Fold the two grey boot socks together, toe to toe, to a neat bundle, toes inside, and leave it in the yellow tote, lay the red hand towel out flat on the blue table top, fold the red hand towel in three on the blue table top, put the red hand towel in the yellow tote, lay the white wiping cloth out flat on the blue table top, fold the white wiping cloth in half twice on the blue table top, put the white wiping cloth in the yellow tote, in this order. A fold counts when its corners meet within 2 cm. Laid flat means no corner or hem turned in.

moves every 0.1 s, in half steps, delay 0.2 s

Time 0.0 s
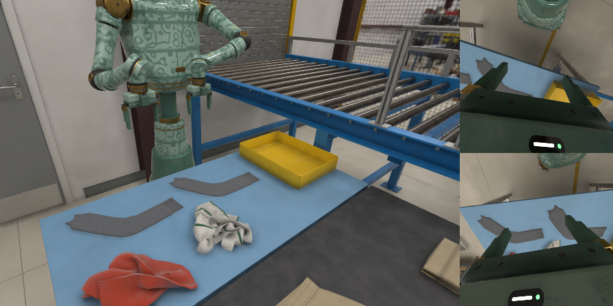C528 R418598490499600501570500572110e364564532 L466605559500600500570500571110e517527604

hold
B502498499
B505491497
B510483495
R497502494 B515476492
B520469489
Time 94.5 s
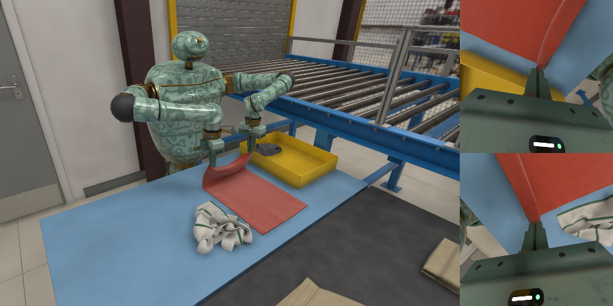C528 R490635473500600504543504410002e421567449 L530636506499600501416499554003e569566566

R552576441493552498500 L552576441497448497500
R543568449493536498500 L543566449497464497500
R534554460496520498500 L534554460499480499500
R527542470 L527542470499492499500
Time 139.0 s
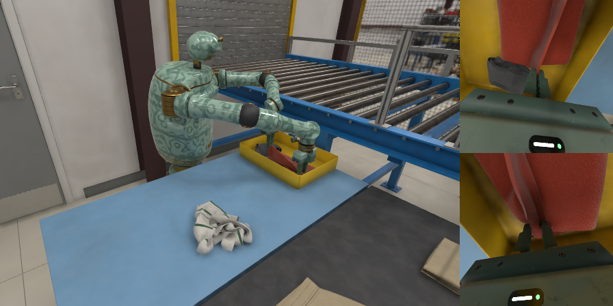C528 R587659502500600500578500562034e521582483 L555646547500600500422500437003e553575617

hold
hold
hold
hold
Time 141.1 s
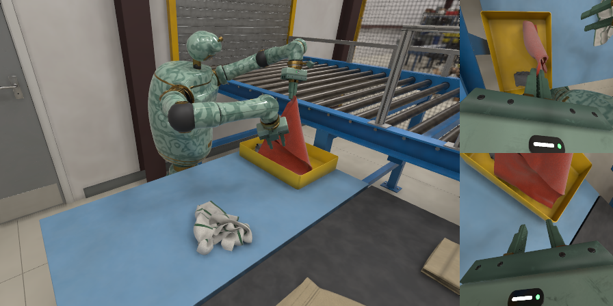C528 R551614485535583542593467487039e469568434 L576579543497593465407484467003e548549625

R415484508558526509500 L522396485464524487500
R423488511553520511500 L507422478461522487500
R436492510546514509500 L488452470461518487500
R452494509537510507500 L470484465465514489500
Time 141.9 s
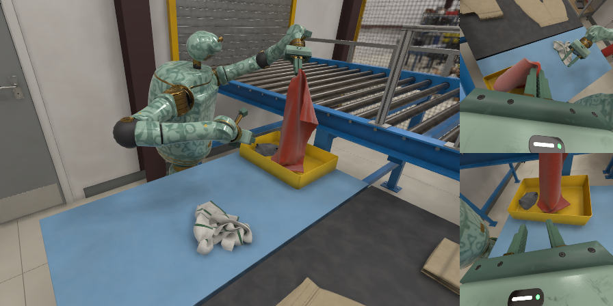C528 R523609487547547575585498448039e427581432 L573554532496565424400493500003e548552630

L443538468
L458528479
L474518486
L486508494
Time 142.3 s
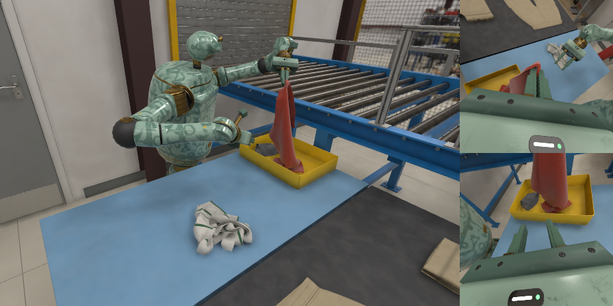C528 R523609487546547575585500448039e427581432 L560563524495562422400493501003e551559631

hold
hold
hold
hold
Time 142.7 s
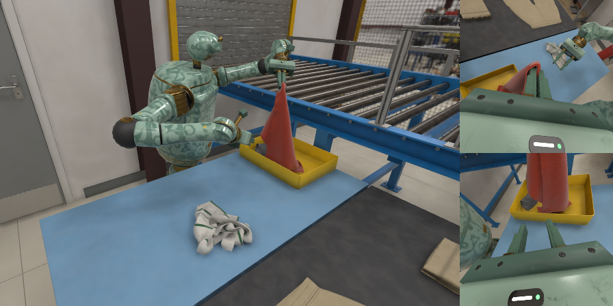C528 R523609487546547575585500448039e427581432 L557565522495562422400493501003e551560631

hold
L500500500
hold
hold
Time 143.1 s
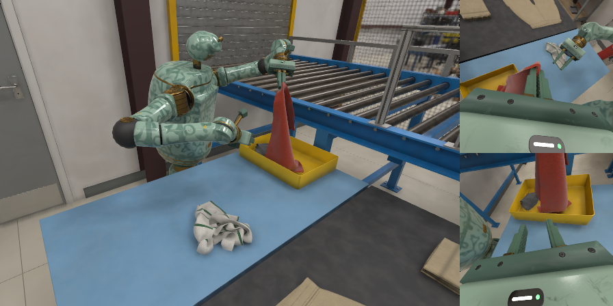C528 R523609487546547575585500448039e427581432 L557565522495562422400493501003e551560631

hold
hold
hold
hold
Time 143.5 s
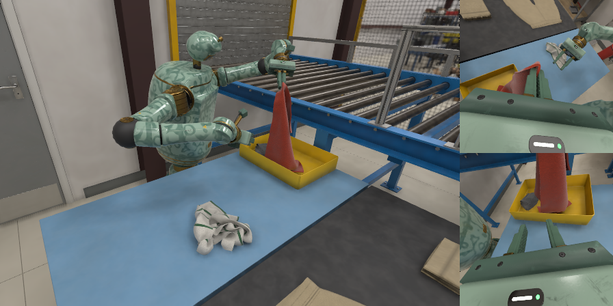C528 R523609487546547575585500448039e427581432 L557565522495562422400493501003e551560631

hold
hold
hold
hold
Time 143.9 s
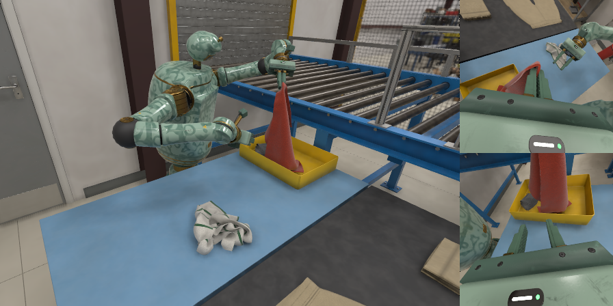C528 R523609487546547575585500448039e427581432 L557565522495562422400493501003e551560631

hold
hold
hold
hold
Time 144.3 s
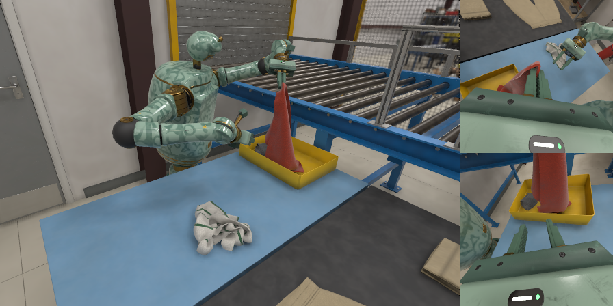C528 R523609487546547575585500448039e427581432 L557565522495562422400493501003e551560631

hold
hold
hold
hold
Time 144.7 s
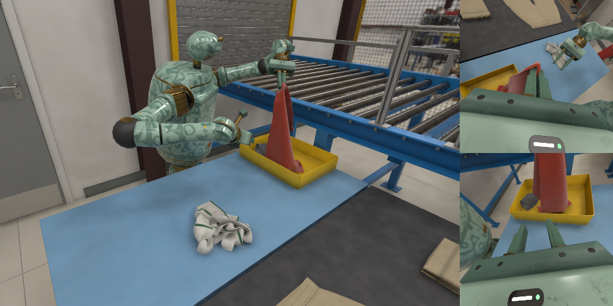C528 R523609487546547575585500448039e427581432 L557565522495562422400493501003e551560631

hold
hold
hold
hold
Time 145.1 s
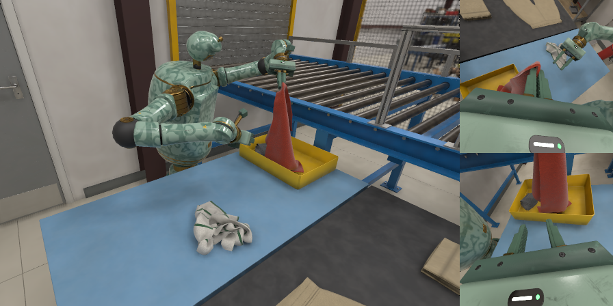C528 R523609487546547575585500448039e427581432 L557565522495562422400493501003e551560631

hold
hold
hold
hold
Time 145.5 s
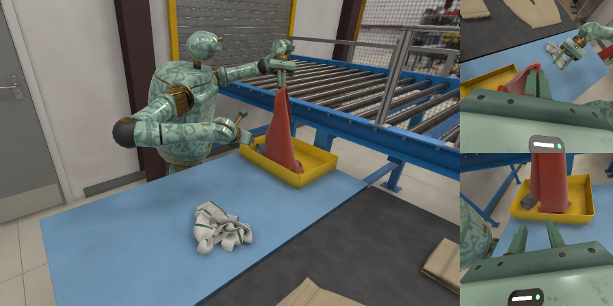C528 R523609487546547575585500448039e427581432 L557565522495562422400493501003e551560631

hold
hold
hold
hold
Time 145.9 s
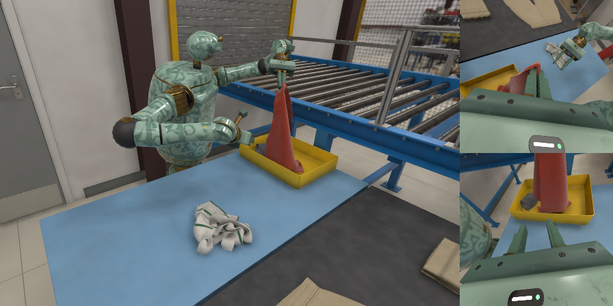C528 R523609487546547575585500448039e427581432 L557565522495562422400493501003e551560631

hold
hold
hold
hold
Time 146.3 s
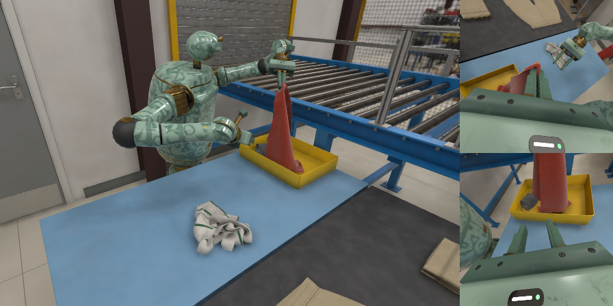C528 R523609487546547575585500448039e427581432 L557565522495562422400493501003e551560631

hold
hold
hold
hold
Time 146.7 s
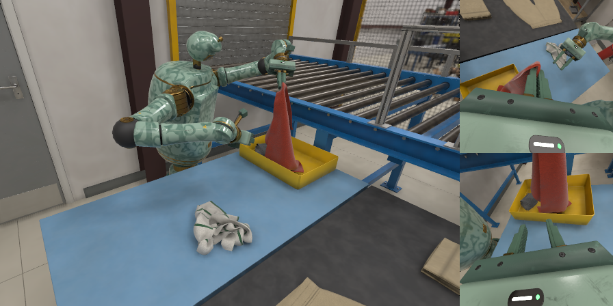C528 R523609487546547575585500448039e427581432 L557565522495562422400493501003e551560631

hold
hold
hold
hold
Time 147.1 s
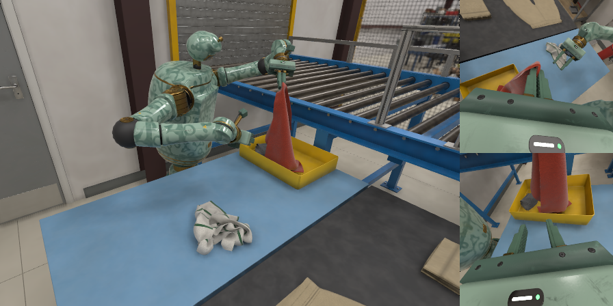C528 R523609487546547575585500448039e427581432 L557565522495562422400493501003e551560631

hold
hold
hold
hold
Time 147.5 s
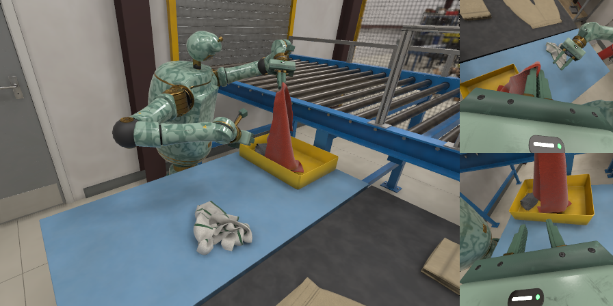C528 R523609487546547575585500448039e427581432 L557565522495562422400493501003e551560631

hold
hold
hold
hold
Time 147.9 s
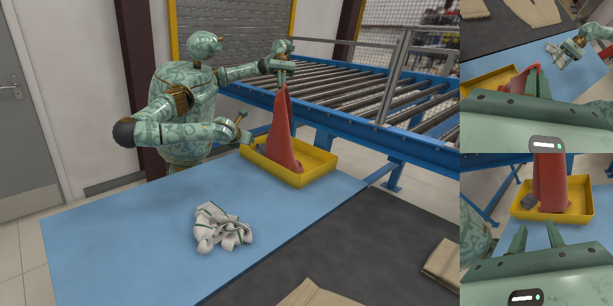C528 R523609487546547575585500448039e427581432 L557565522495562422400493501003e551560631

hold
hold
hold
hold
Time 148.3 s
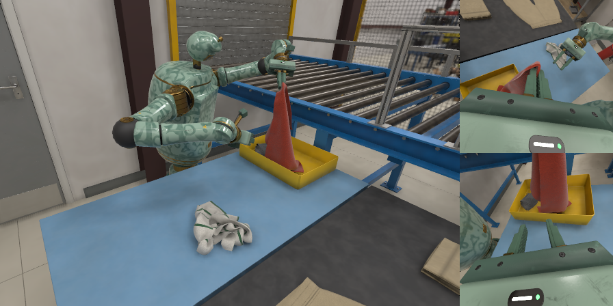C528 R523609487546547575585500448039e427581432 L557565522495562422400493501003e551560631

hold
hold
hold
hold
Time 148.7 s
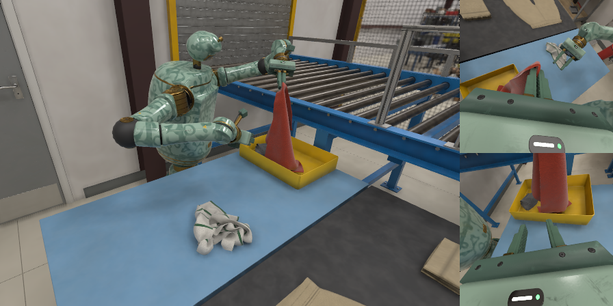C528 R523609487546547575585500448039e427581432 L557565522495562422400493501003e551560631

hold
hold
hold
hold
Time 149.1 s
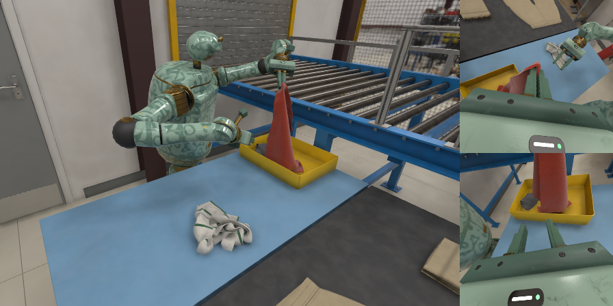C528 R523609487546547575585500448039e427581432 L557565522495562422400493501003e551560631

hold
hold
hold
hold
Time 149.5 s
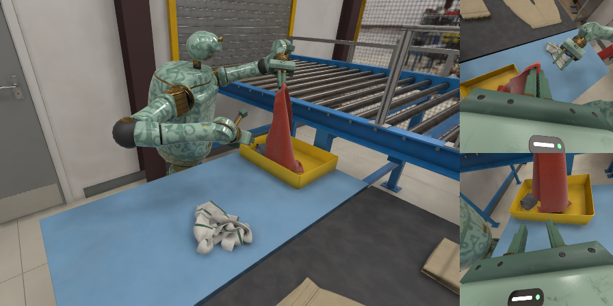C528 R523609487546547575585500448039e427581432 L557565522495562422400493501003e551560631

hold
hold
hold
hold
